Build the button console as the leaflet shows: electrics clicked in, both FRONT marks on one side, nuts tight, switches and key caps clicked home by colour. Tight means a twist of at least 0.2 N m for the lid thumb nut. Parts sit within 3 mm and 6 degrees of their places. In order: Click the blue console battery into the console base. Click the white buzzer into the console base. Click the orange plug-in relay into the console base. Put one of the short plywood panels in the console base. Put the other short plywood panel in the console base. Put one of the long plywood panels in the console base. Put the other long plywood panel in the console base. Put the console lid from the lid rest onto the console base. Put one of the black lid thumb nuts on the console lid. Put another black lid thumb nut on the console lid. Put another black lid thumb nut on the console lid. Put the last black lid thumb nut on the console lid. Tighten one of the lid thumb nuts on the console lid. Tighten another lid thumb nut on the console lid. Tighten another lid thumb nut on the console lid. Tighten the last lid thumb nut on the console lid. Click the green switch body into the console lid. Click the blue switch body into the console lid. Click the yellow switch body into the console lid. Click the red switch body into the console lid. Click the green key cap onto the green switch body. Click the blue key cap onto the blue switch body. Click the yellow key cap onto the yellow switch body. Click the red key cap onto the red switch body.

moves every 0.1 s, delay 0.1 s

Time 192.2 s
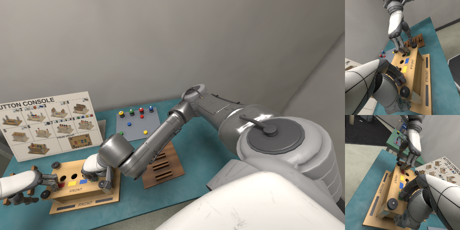C547 R428643298500600500400500510043t514521634i525579635m507580635r489543571e521593353 L382643285500600500431500428043t514479634i525419635m507420635r489457571e363595182 E462547

R499499478
R507499480
R521499486t501506500
R526499497
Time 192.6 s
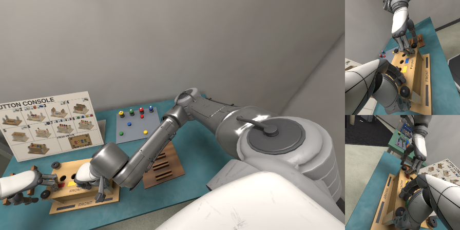C547 R430643291500600500400500510045t513520634i525581635m507581635r489543571e519597351 L382643285500600500431500428043t514479634i525419635m507420635r489457571e363594182 E462547

R520499511t500501500
R510500520
R506501524t500499500e517485511
R500500515m499495499
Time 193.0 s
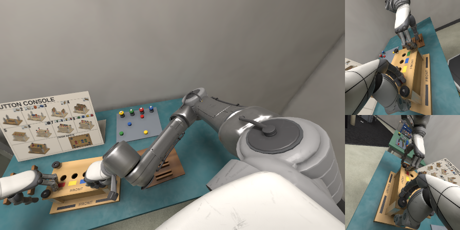C547 R436643294500600500400500509046t514522634i526583635m507584636r489543571e526596354 L382643285500600500431500428043t514479634i525419635m507420635r489457571e363595182 E462547

R489499497i499494500m500498500
R486499486i499494500m500500501
R491499489i500498500m500501500
hold
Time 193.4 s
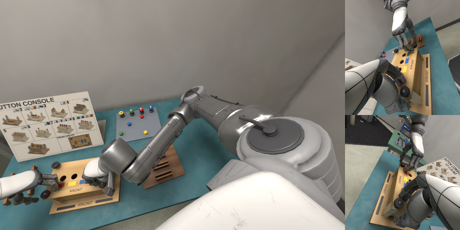C547 R432643294500600500400500510043t514521634i525579636m507580636r489543571e522595353 L382643285500600500431500428043t514479634i525419635m507420635r489457571e363595182 E462547

Ri500501500
Ri500501500
R502500500500490500500t501503500i500496500m500497500 L502498500500494501500t501496500i500503500m500503500
R501500500500472500500t501507500i500492500m500493500 L501499499500484501500t501493500i500506500m500507500e507510491
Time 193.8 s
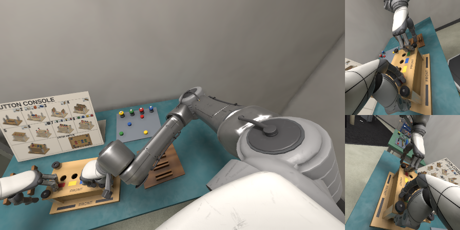C547 R432643294500600500400500508043t514521634i525580635m507581635r489543571e522594354 L382643285500600500431500427043t514479634i525419635m507420635r489457571e364595181 E462547

R501499501500459500500t502510500i500489500m500490500 L501499499500476500500t502490500i500509500m500510500
R502499501499455500500t502511500i500489500m500489500e492438523 L502499500500473500500t502489500i500510500m500511500
R502498501499464501500t502510500i500495500m500490500 L502499500500479500500t501491500i500511500m500505500
R501497502499482501500t500503500i500497500m500496500 L501499500501489500500t500502500i500504500m500505500
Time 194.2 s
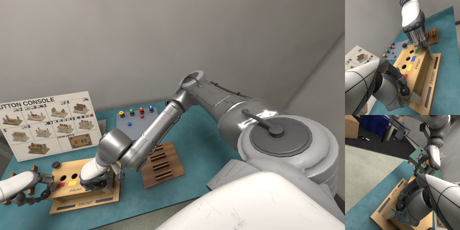C547 R432644294500600501411501454021t515531634i526568636m507569635r489543571e519573362 L382643285500600499459499409022t515469635i526430635m507431636r489457571e368600176 E462547

R501498501t500505498i499495498m500498498 Lt500498499i500499500m500502499
Rt502519493i498488496m500492496r500500497 Lt502484495i499505498m499508497r500499498
Rt503531487i497482493m499486493 Lt503470490i498512496m499513494r500500497
Rt503533486i497481493m499484493r500500497 Lt504467487i498515495m499516493r500500497
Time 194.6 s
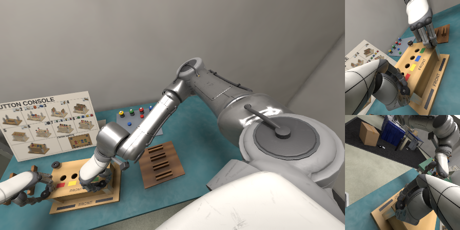C547 R432643294500600500416500446019t516533634i526568636m507568635r489544569e519571362 L382643285500600500464500407020t516468634i526432635m507432635r489456570e369601175 E462547

Rt503533485i497480492r500500497 Lt504465485i497516494m499517492r500500497
Rt504534485i497479492m500484492r500500497 L502499500t504464484i497517494m499518492r500500497
Rt504534485r500500497 Lt504465485m499517492r500500497
R501498500500507500500t503532486i496480493m500485493r500501497 L502499500500508501500t504466485i497516494m500516492r500500497
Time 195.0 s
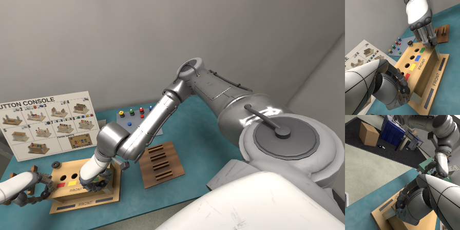C547 R432643294500600500415500447017t516534634i527567635m507567635r489544565e519571362 L382643285500600500464500407017t516466634i526432635m506433635r489457566e369601175 E462547

R501499499500521500500t503531488i495482494m499486494r500501497 L502499500500522501500t503468486i497515494m500515493r500499497
R501498500500532500500t503529488i495484494m499487494r500501497 L502499500499533500500t503470488i497514495m500514494r500499497
R502498500500537500500t503527490i496485495m499488495r500501498 L502499500499536500500t503471488m500514494
R501499500500537501500t502524491i497485495m499489495r500501498e500542481 L502499500500537499500t502471488r500499498
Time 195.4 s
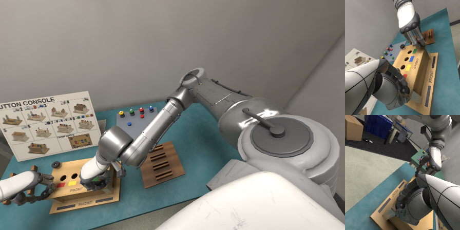C547 R432643294500600500405500470017t516534634i527567636m507567635r489545562e523582359 L382643285499600500440499420017t516466634i525432635m506433635r489456563e364595180 E462547

R501499500501537501500t502523492i497486495r500502499 L502499500500537499500t502471488m501513494
R501499500501537500500t502522492i497487495m499490496 L502499500499537500500t502472489r500499499
R501499500501538500500t502522492i497488495 L502499500499537500500t502471489r500498499
R501499500501538500500t502522492i497489496e478530472 L502499499499537500500t502472489
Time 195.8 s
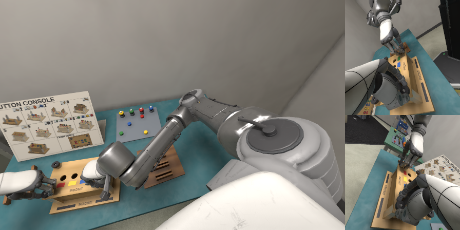C547 R432643294500600499403500522018t516532634i527565636m507567635r489547560e521599351 L382643285499600501408500461017t516466634i525432635m506433635r489455561e360591192 E462547

R501499500501537500500t503525491i496488496 L502499499499537500500t502471488
R502498500502529499500t503528490i496487496m499488495 L502499499499530500500t502472489
R502499500501515499500t504530489i496486495m499488495 L502499499499516500500t502471489i499515495
Rt504530489 Lt501471488m500511495
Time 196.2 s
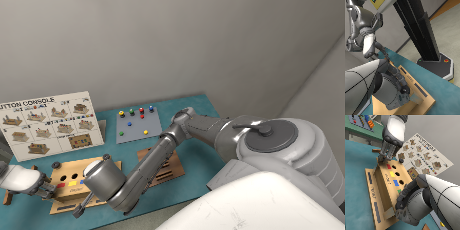C547 R432643294500600499426500568018t516532634i527565636m507567635r489547560e513612338 L382643285501600501401500511017t516466634i525431635m506435634r489453560e360589206 E462547

R502499500501501500500t503528490i497487495 Lt501472489
Rt503527490 Lt501472489m500510496
Rt503526490m499488495 Lt501472489
Rt501514496i498494498m500494498 Lt500486496i499508498m500505498
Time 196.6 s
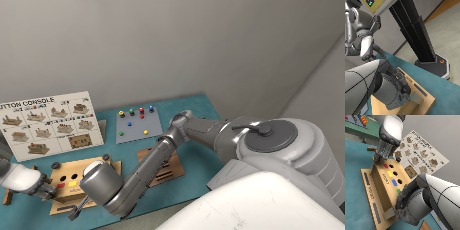C547 R432643294499600499427500568018t516532634i527565635m507567635r489547560e512612337 L383643285501600500401501513017t516466634i526431635m507435635r489453560e360589206 E462547

R501498500t500501500i499500500m500500501 L501498497t500499500i499500500m500500499
Rt500499500i499501500m500501500 Lt500501500i500499500m500499500
hold
Rt500500499i500501499m500501499 Lt500500499i500499500m500499500
Ri500501500m500501500 Li500499500m500499500
R502499499500490500500t499497500i500505500m500505500 L501499498500490501500t499504500i500495500m500494500
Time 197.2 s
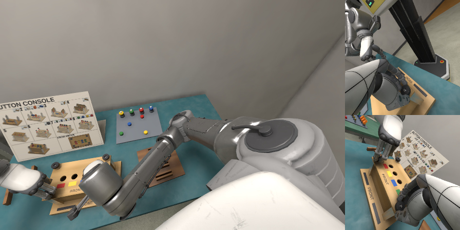C547 R432643294500600500427500569023t515529634i527567635m507569635r489547560e512612337 L383643285501600500401501513022t515469634i525429636m506433635r489453560e360589206 E462547

R502499499500473500500t499493500i500511500m500508500r500498505e516476527 L501499499500472501500t499508500i500492500m501489500r500502505
R502499500500460500500i499510500m500508500r500497507 L501499499500459501500t499509500i500494500m501488500
R502499500500454500500t499497500i499506500m500504500r500497507 L501499500500454500500t499505500i500498500m500494500r500501506
R502499500499453500500i499501500r500499506e522454534 L501498500501453500500t500501500m500499500r500501506e507510458
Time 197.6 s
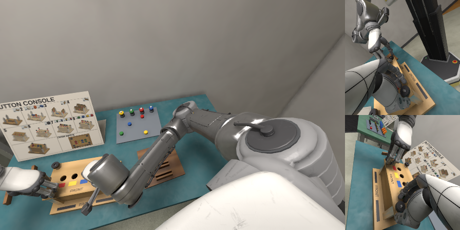C547 R432643294501600501406500534038t514523634i526578635m507577635r489544566e519599350 L382643285499600499404499472039t514477634i525422636m507421635r489455565e360590193 E462547

R502498500498454501500 L501498499501453500500r500501505
R502498501498454501500 L501499499501453500500m500501500r500501504
R502499500498454500500r500500501e492436523 L501499499501453500500r500501502
R501498501498464500500 L501498500502463500500
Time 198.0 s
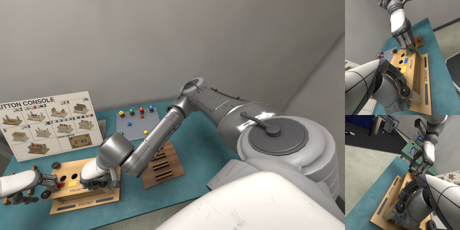C547 R432643294500600501403501476038t514523634i525578635m507578635r489544571e522584358 L382643285500600498435499424039t514477634i526422636m507422635r489456570e363593181 E462547

R500497501498482501500 L501498500502481501500
hold
hold
R502499500500500500500
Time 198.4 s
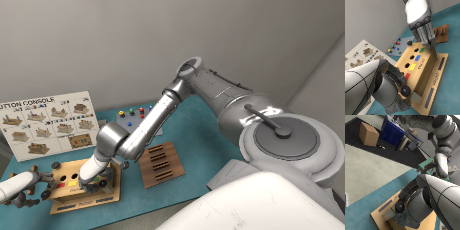C547 R432643294500600500416500446038t514523634i525578635m507578635r489544571e519570362 L382643285500600499463499407038t514477634i526422636m507422635r489457571e367598176 E462547

hold
hold
hold
Rt500502500i500498500m500498500 Lt500499500i500502500m500501500
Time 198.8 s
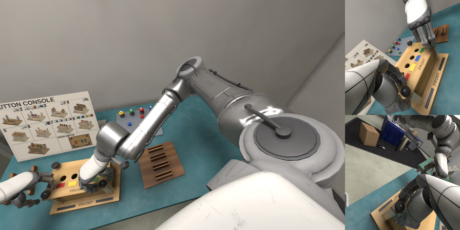C547 R432643294500600500416500446038t514523634i525578635m507578635r489544571e519570362 L382643285499600500463500407038t514477634i526422636m507422635r489457571e367598175 E462547

Rt501505500i500495500m500495500 Lt501496500i500506500m500505500
R501500500t501508500i500492500m500492500 L502500500t501492500i500509500m500508500
Rt502510500i500490500m500490500 Lt502490501i500510500m500510501
Rt501509500i500495500m500495500 Lt502490500i500506499m500505500
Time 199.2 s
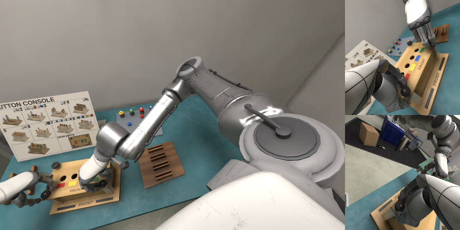C547 R432643294500600500416500446026t515529634i525571636m507571635r489544571e519570362 L382643285499600500463500407026t515471634i526429636m507428635r489457571e367598175 E462547

Rt500498500i500494500m500495500 Lt500502500i500505500m500505500
Rt501512496i499494498m499494497r500500499 L501499500t501493498i499505499m500504499
Rt503526490i498487495m499488494r500500497 Lt502479493i498512496m500510496r500500497
Rt504536485i497484493m499485492 Lt504466487i497517493m499514493
Rt504535485i497484494r500500497 Lt504465485i497518493m499515492r500500497
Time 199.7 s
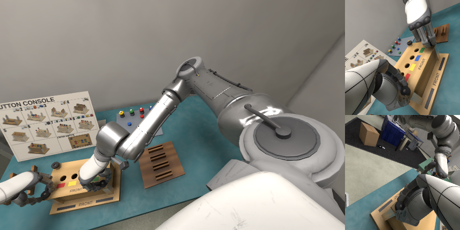C547 R432643294500600500416500446019t515532634i525567635m506566635r489544570e519570362 L382643285499600500463500407019t515469634i526433636m507434635r489457571e367598176 E462547

Rt504536485i497482494m499484493r500500497 Lt504465486r500500497
Rt504535485i498482493r500500497 Lt503473490i498515495m500511495r500500497
Rt504535485r500500497 Lt502477492i498513495m500509496r500500497
Rt503533486i497483493m500486493r500501497 Lt502476492r500499497
